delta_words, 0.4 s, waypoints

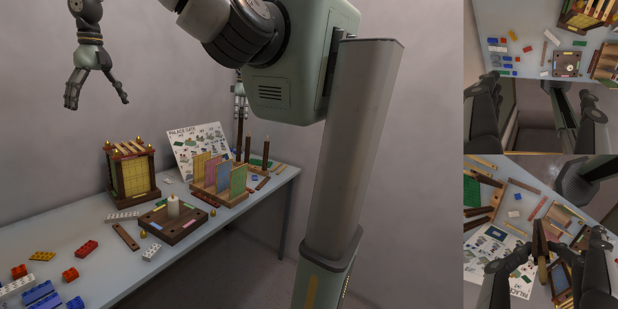R 56 210 1144, 0 100 -4, -7 -4 -100, 16, tips 0 -19 143, 23 86 142, 0 14 145, -23 78 145. L -375 107 694, 0 100 1, 63 0 77, 126, tips 0 76 145, 23 -74 147, 0 -74 147, -23 -74 147. Base. Camera 604, 1 34 94, 100 -4 0

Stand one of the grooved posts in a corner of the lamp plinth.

R left 44 up 9 near 80 tipnear 1 ccw 14 close 14t500512496i500502499m500481492r500498500 L right 0 tipaway 0 B500500500
